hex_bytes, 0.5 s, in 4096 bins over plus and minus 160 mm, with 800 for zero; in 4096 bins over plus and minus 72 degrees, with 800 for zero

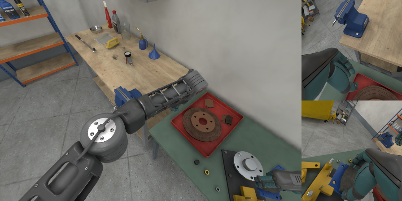R 490 615 30, 0 100 -1, -97 0 23, 65, tips 15 8 124, 24 90 126, 6 87 125, -10 43 56. L 160 540 391, 45 86 22, 89 -46 -2, 23, tips 15 -28 124, 20 -66 126, 3 -66 126, -12 -66 122. Base. Camera 780, 0 79 61, 100 0 0

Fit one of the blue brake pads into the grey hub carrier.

7F5813A0C7FE7F77B4793800800800800800800800800800800800800800800800800800800C41800800800800800800800800800800800800800800800
